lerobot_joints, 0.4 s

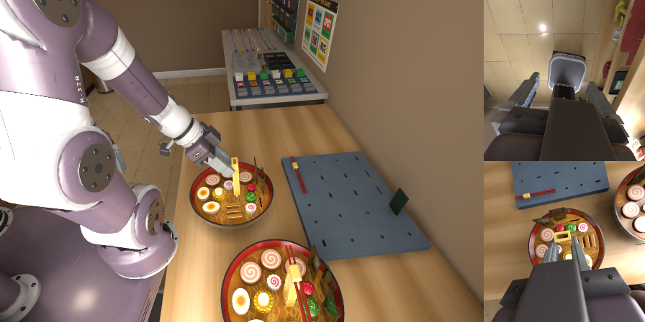R joints 3 -16 24 138 -60 41 126, 278 -325 182, 12 -57 -82, -98 -19 0, 27. L joints -21 -3 44 105 0 34 21, 341 79 93, 0 0 -100, 0 -100 0, 94. Torso joints 644. Base. Camera -157 -418 594, 74 9 -67, 10 -99 -3
{"right_j1.pos": 2.7, "right_j2.pos": -15.9, "right_j3.pos": 24.4, "right_j4.pos": 138.2, "right_j5.pos": -59.7, "right_j6.pos": 40.5, "right_j7.pos": 125.6, "right_grip.pos": 29, "left_j1.pos": -21.4, "left_j2.pos": -2.9, "left_j3.pos": 43.8, "left_j4.pos": 105.4, "left_j5.pos": 0.1, "left_j6.pos": 33.7, "left_j7.pos": 21.3, "left_grip.pos": 100, "t1.pos": 643.9, "forward.pos": 0.0, "left.pos": 0.0, "turn_left.pos": 0.0}

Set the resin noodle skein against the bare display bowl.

{"right_j1.pos": 2.0, "right_j2.pos": -15.6, "right_j3.pos": 27.2, "right_j4.pos": 137.8, "right_j5.pos": -62.6, "right_j6.pos": 39.8, "right_j7.pos": 130.0, "right_grip.pos": 0, "left_j1.pos": -21.4, "left_j2.pos": -2.9, "left_j3.pos": 43.8, "left_j4.pos": 105.3, "left_j5.pos": 0.1, "left_j6.pos": 33.7, "left_j7.pos": 21.3, "left_grip.pos": 100, "t1.pos": 643.9, "forward.pos": 0.1, "left.pos": 0.0, "turn_left.pos": 0.0}
